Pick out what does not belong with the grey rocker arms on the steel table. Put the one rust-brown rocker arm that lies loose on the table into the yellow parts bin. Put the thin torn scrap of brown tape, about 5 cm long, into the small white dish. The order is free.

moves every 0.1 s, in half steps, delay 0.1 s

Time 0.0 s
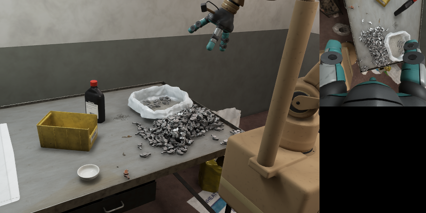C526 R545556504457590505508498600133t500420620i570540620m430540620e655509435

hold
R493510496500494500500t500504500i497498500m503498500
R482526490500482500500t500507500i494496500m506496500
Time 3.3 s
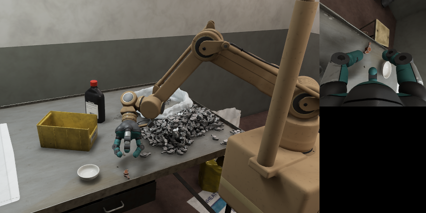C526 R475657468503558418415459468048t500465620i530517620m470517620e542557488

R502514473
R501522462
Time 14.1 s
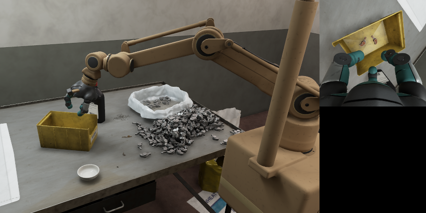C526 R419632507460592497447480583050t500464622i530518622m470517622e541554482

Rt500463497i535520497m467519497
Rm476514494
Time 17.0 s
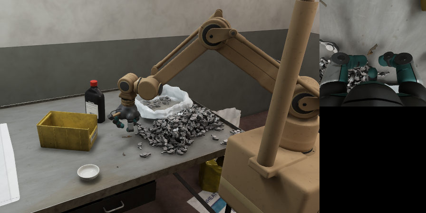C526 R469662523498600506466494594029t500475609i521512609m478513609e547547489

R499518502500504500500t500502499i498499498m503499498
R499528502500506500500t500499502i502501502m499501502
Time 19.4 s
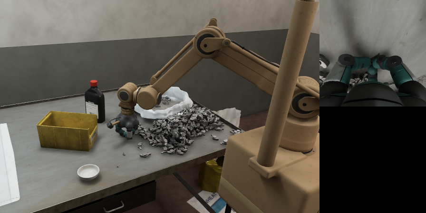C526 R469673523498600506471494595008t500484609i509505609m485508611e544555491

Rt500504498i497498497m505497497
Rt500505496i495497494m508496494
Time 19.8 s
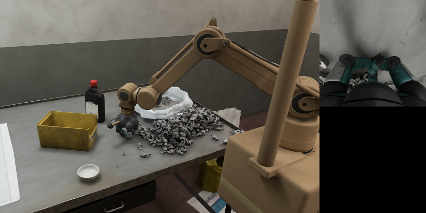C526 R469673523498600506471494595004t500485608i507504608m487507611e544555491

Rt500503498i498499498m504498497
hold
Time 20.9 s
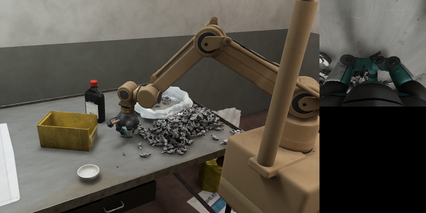C526 R469671523498600506471494595001t500487607i506504607m489506610e544553490

R502484501t500500502i500500501m501499500
Rt500503501m503498499
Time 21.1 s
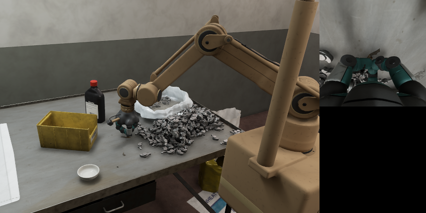C526 R469668523498600506471494595001t500488608i507504608m489506610e545551490

R500498500
Rt500501500i503502502m501500500
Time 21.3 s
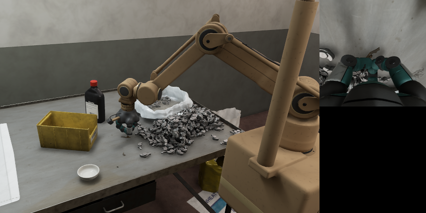C526 R469668523498600506471494595001t500488609i507504609m489506611e545551490

R500492500t500496500i505503503m498501501
R500482500t500492499i508505502m494503501
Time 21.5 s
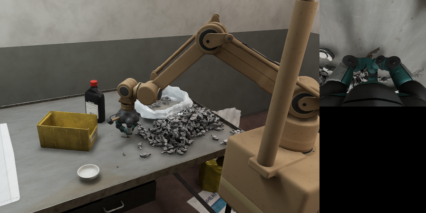C526 R469668523498600506471494595001t500489610i508505610m490506611e545551490

R500476500t500490499i511506500m491505499
R501472498t500490500i511506500m491505498
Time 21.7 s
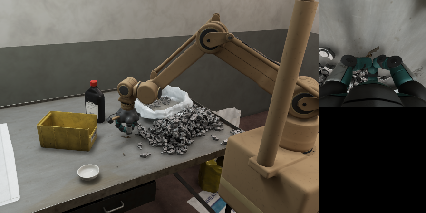C526 R469666523498600506471494595006t500486610i511506611m488507611e546550490

R501480498i507504499m493504499
R502490501
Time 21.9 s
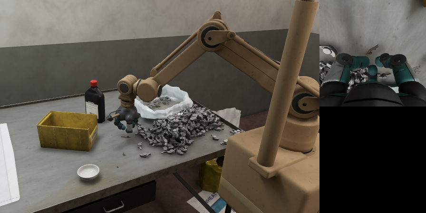C526 R469663523498600506471494595018t500479609i517510610m484509610e547548490

Ri502501499
hold
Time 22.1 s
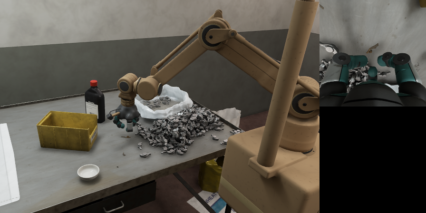C526 R469662523498600506471494595026t500476610i520512610m480511610e547547489

hold
R500508497497482497500
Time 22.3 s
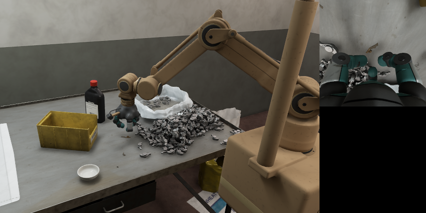C526 R469662523498600506471494595027t500476610i521512609m480512610e547547490

R501516496495464496500
R501528496493454496500
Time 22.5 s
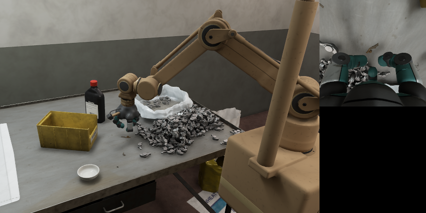C526 R469663523498600505466495594027t500476610i521512609m479512610e547548490

R501534496493454496500
R500534497494470498500
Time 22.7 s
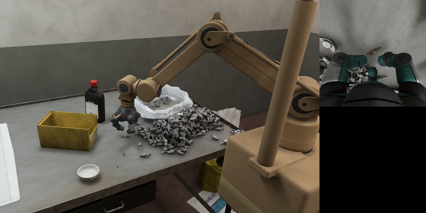C526 R469665523499600502451498587027t500476610i521512609m479512610e546550491

R500530497
R501522498
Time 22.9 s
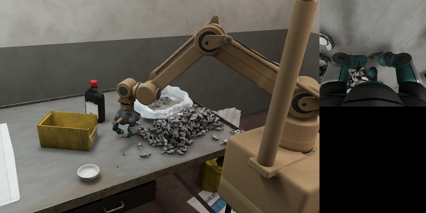C526 R469669522500600500440500580028t500476610i521512609m479512610e545553491

R501514498
hold
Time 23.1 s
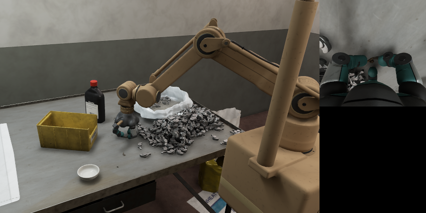C526 R469672522500600500440500580028t500476610i521512609m479512610e544555492

R500502500
hold
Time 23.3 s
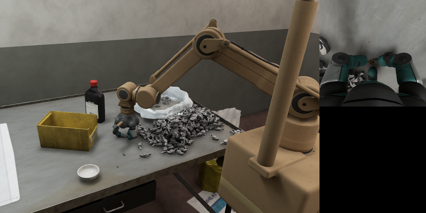C526 R469673522500600500440500580027t500476609i521512609m479512610e544556492

hold
hold
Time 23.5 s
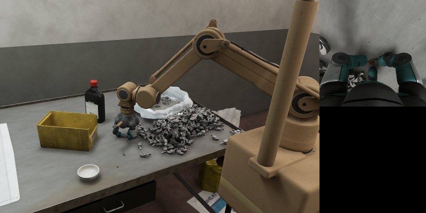C526 R469673522500600500440500580027t500476609i521512609m479512610e544556492

R500500500t500502500i498499500m503498499
Rt500505500i496497502m506497503
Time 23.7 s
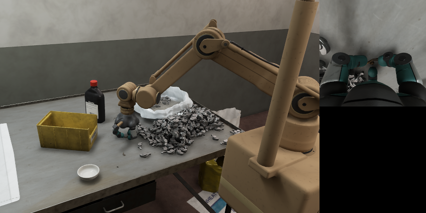C526 R469673522500600500440500580027t500476609i521512609m479512610e544556492

hold
Rt500505500i495497503m506497501
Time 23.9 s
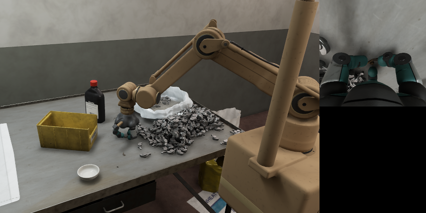C526 R469673522500600500440500580024t500478609i520511609m481511610e544556492

Rt500505500i494497501m505497500
Rt500501499i498499499m502499499
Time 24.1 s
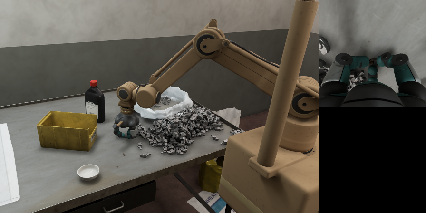C526 R469672522500600500440500580017t500481609i517510611m484509612e544555492

Rt500502498i496498498m504498497
Rt500503497i494497497m506497495
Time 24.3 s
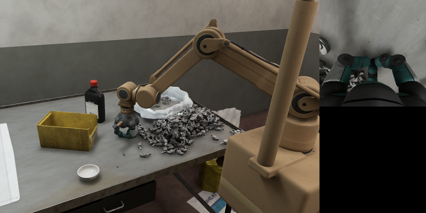C526 R469672522500600500440500580012t500483609i514508611m487508612e544555492

hold
Rt500503498
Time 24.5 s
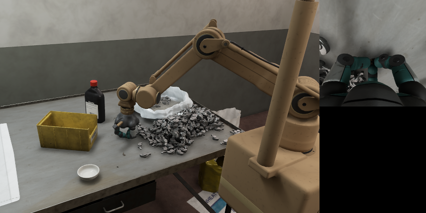C526 R469673522500600500440500580010t500483608i512507609m488507611e544556492

R496498499t500503499i497498498m504498497
R484498500m503498498
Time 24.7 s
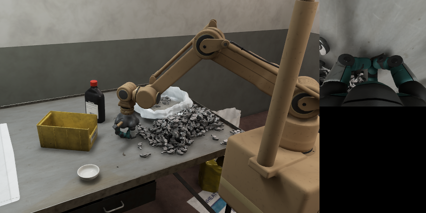C526 R469673522500600500440500580005t500485607i510506609m490506609e544556492

R472500500t500499503i503502503m497501503
R466500500
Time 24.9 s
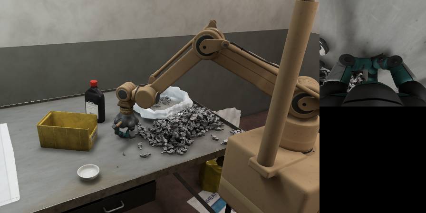C526 R467673522500600500440500580003t500487606i510506609m490506609e543557492

R469500500
R482500500
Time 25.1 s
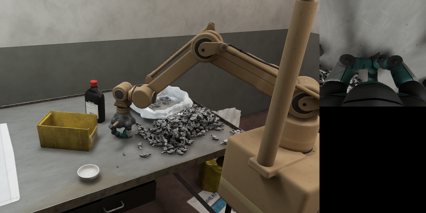C526 R464673522500600500440501580005t500486608i511506610m489506611e542559491

hold
hold
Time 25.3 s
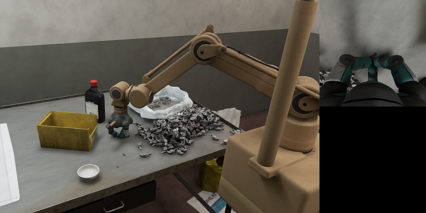C526 R461673522500600500440501580008t500485609i512507611m488507611e542561491

Rt500499501
Rt500498501m499501500
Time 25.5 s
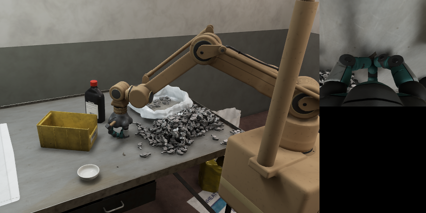C526 R461673522500600500440500580008t500485609i512507611m488507611e542561491

Rt500494501i504502500m495503500
Rt500489501i510506500m489506500
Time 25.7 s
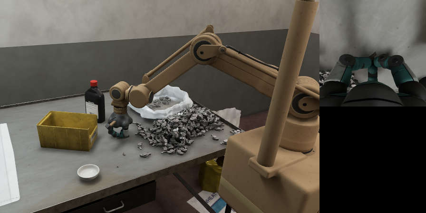C526 R461673522500600500440500580008t500485609i512507611m488507611e542561491

Rt500487501i512507497m491505498
Rt500488501i507504498
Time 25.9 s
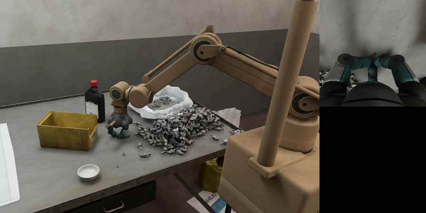C526 R461673522500600500440500580014t500482609i515509611m485509611e542561491

Rt500491501i503502499
Rm499501500
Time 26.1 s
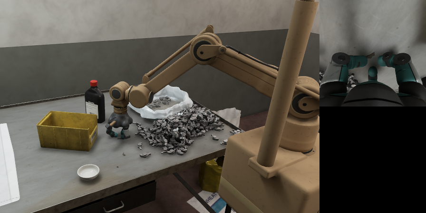C526 R461673522500600500440500580028t500475609i521512609m480512610e542561491

R500492500t500496502
R500482500t500498502
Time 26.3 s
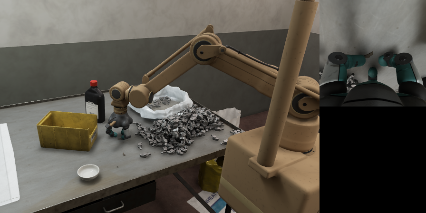C526 R461673522500600500440500580031t500472609i522512609m479512609e542561491

R501470498502510501500t500503501
R500460500504526501500t500505500
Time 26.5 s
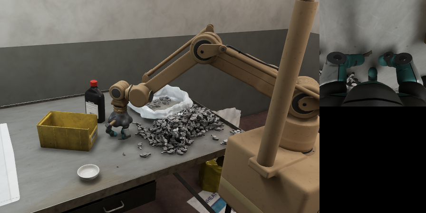C526 R461671522500600500440500580033t500469610i522512609m479512610e542560491

R500462500506542502500t500506499
R500472500506554502500
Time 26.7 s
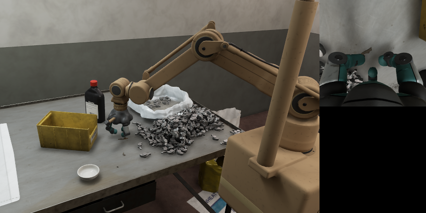C526 R461667522500600501447499585031t500472610i522512609m479512610e543556490

R502482501506554502500
R500486500506546502500
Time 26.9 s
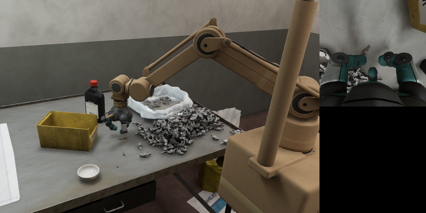C526 R461664522499600503464497593029t500475610i522512609m479512610e544554490

R500490500504528501500
hold
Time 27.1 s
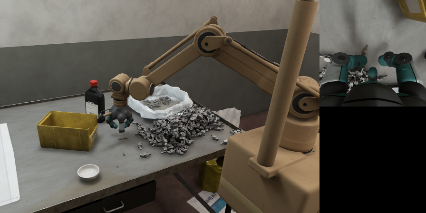C526 R461663522499600505481495598029t500476609i522512609m479512610e544553489

hold
R508510494
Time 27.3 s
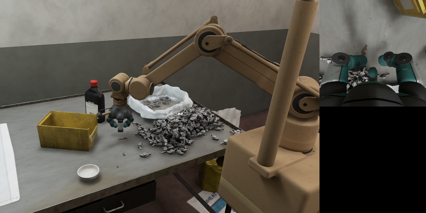C526 R461662522500600506486494599029t500476609i522512609m479512610e544552489

R513522488500496500500
R514532483500494500500
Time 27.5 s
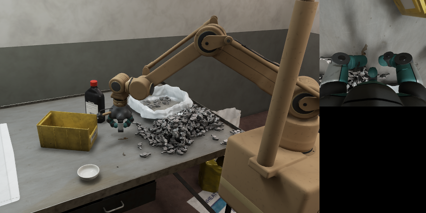C526 R462663522500600506486494599028t500476609i522512609m479512610e544552488

R513534485
R509532489500498500500
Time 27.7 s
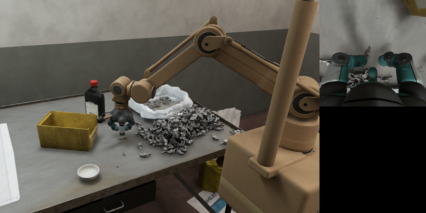C526 R463666520499600506484494598028t500476609i522512609m479512610e544553488

R507526495
R503518497
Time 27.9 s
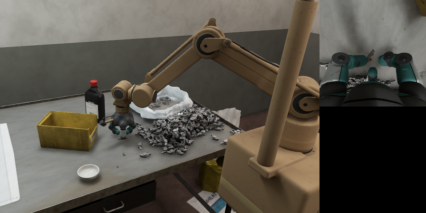C526 R464670519499600506483494598028t500476609i522512609m479512610e543555488

R501512498
hold
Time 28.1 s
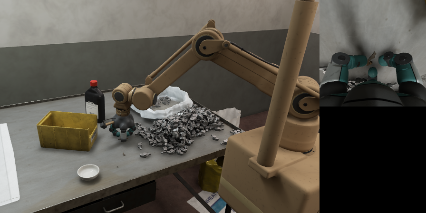C526 R464672519499600506483494598028t500476609i522512609m479512610e542556488

hold
Rt500499501
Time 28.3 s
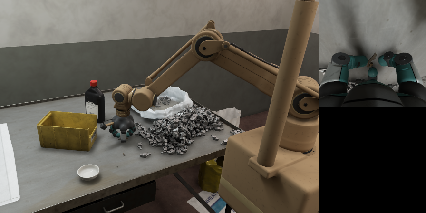C526 R464673518499600506483494598028t500476609i522512609m479512610e542556488

hold
Rt500501501i499499500m502499500
Rt500504501i496497501m505497501
R502502501
Rt500504500i495497502m506497502
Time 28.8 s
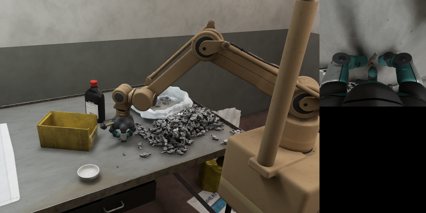C526 R464673518499600506483494598026t500478609i521512610m480512610e542556488

R499502502t500504501i494496502m506496501
Rt500504501i494497501
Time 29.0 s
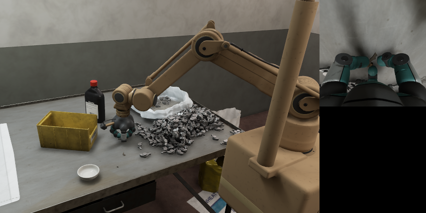C526 R465673518499600506483494598019t500481609i518511611m483510611e542556488

Rt500504501i495497500m504498500
Rt500505500i497498499m503498499
